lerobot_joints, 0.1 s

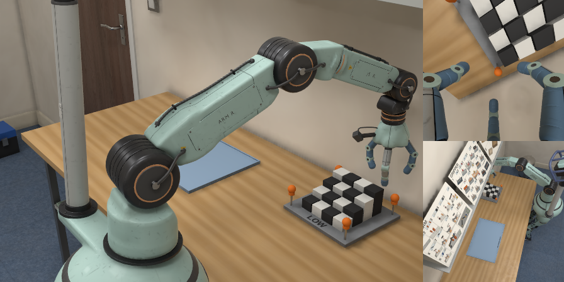R joints 9 55 55 1 63 -38, 666 -105 165, 5 0 -100, 88 47 4, 86, tips 0 -51 147, 44 25 147, -44 26 146. Torso joints 315. Base. Camera -469 -856 897, 53 72 -44, 80 -60 -3
{"j1.pos": 9.0, "j2.pos": 54.6, "j3.pos": 55.1, "j4.pos": 1.0, "j5.pos": 63.2, "j6.pos": -37.6, "grip.pos": 60, "thumb_x.pos": 0.0, "thumb_y.pos": -51.2, "thumb_z.pos": 146.8, "index_x.pos": 43.9, "index_y.pos": 25.2, "index_z.pos": 146.9, "middle_x.pos": -43.5, "middle_y.pos": 25.6, "middle_z.pos": 146.5, "t1.pos": 315.5, "forward.pos": 0.0, "left.pos": 0.0, "turn_left.pos": 0.0}

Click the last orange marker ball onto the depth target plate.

{"j1.pos": 9.1, "j2.pos": 45.4, "j3.pos": 70.1, "j4.pos": 1.1, "j5.pos": 57.8, "j6.pos": -37.8, "grip.pos": 62, "thumb_x.pos": 0.0, "thumb_y.pos": -52.1, "thumb_z.pos": 146.8, "index_x.pos": 45.4, "index_y.pos": 26.0, "index_z.pos": 146.7, "middle_x.pos": -45.1, "middle_y.pos": 26.4, "middle_z.pos": 146.3, "t1.pos": 315.4, "forward.pos": -0.1, "left.pos": 0.3, "turn_left.pos": 0.0}
